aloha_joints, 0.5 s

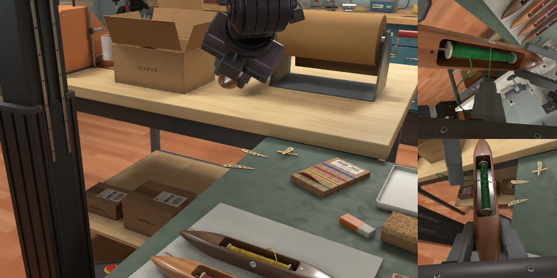R joints 71 44 -92 79 -69 41 -142, 435 -118 1059, -40 68 -62, 89 13 -43, 34. L joints 56 33 -69 96 -68 12 -5, 394 -42 1090, -29 -67 -68, 57 -70 43, 0. Torso joints 927. Camera 669 -804 1245, -34 86 -39, 93 37 1
[0.974, 0.573, -1.205, 1.678, -1.195, 0.206, -0.093, 0.00, 1.241, 0.768, -1.607, 1.378, -1.199, 0.723, -2.482, 0.31, 0.927]

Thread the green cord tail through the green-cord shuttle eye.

[0.978, 0.560, -1.215, 1.637, -1.192, 0.213, -0.120, 0.00, 1.241, 0.769, -1.606, 1.377, -1.199, 0.726, -2.484, 0.22, 0.927]
